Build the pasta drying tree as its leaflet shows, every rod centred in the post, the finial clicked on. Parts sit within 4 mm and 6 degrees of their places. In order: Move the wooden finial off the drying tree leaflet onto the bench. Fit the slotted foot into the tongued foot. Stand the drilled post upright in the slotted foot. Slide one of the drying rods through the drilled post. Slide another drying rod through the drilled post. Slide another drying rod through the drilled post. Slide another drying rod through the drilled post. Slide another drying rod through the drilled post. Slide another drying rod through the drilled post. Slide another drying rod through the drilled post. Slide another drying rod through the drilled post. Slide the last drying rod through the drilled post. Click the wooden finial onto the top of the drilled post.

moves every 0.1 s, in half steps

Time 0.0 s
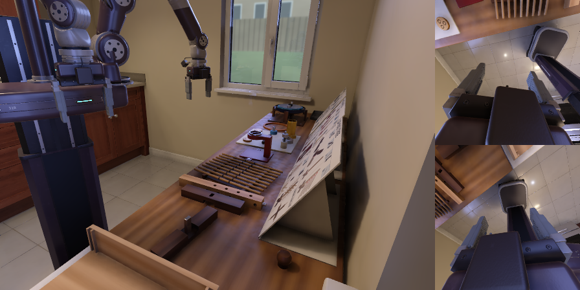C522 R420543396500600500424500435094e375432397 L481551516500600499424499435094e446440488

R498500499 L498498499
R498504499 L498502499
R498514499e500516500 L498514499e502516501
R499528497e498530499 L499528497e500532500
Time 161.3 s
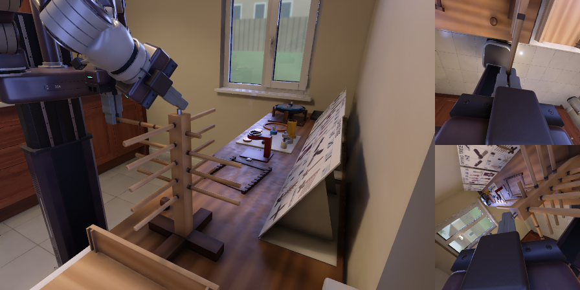C522 R484528376544559568446578467000e411460372 L436546399498600501453500412009e422437443

L551500475
L553498475
L553498475
L553500475
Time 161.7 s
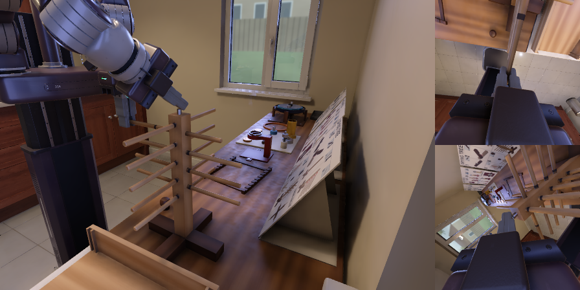C522 R484528376544559568446578467000e411460372 L447546393498600501453500412009e427442441

L550500477
L543500479
L535498484
L522498492
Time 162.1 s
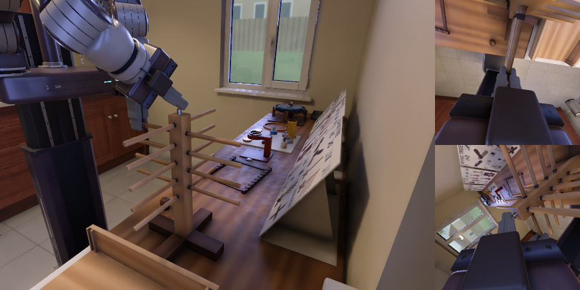C522 R484528376544559568446578467000e411459372 L456547388498600501452500412009e432447438

hold
L501500503501498498500
hold
hold
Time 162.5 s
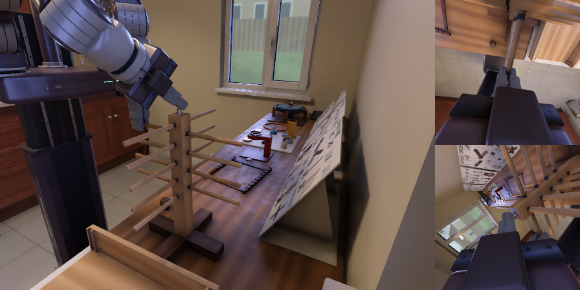C522 R484528376544559568446578467000e411459372 L456547388499600501452501412009e432448438

L501498503500498500540
L501498503500498500540
L501498503500500500540
L499498502500500500513
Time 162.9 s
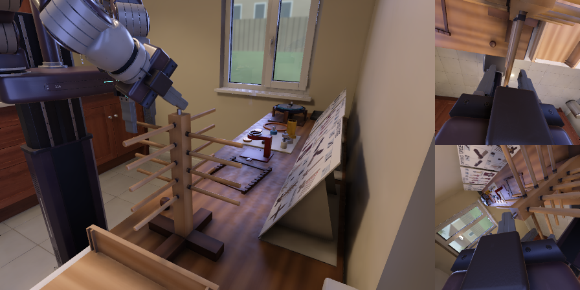C522 R484528376544559568446578467000e411459372 L456547388499600501453501412055e432448438

L499496502
L499476504
L503456511
L517458544
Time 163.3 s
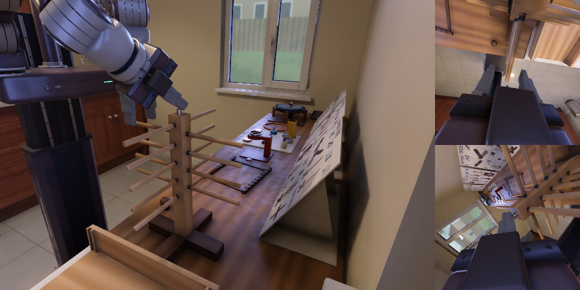C522 R484528376544559568447578467000e411459372 L457540392499600501453501412054e432443442

L533478577498502499500
L550496591492506493500
L564504587486512485500
L569514572482516477500
